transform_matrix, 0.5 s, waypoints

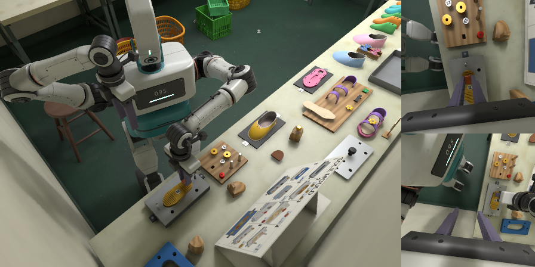R 300 -150 308, 0 0 -100, 94 35 0, 57. L 454 -30 80, -1 0 -100, 94 34 -1, 19. Base. Camera 944 -150 954, -59 23 -77, 40 92 -4
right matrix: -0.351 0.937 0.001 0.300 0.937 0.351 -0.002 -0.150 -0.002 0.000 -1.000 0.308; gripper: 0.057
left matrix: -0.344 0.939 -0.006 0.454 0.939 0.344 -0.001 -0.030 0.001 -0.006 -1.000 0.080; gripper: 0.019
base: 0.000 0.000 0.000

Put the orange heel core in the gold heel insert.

right matrix: -0.350 0.937 0.001 0.300 0.937 0.350 -0.002 -0.150 -0.002 0.000 -1.000 0.309
left matrix: -0.345 0.939 -0.006 0.454 0.939 0.345 -0.002 -0.029 0.000 -0.006 -1.000 0.072; gripper: 0.000
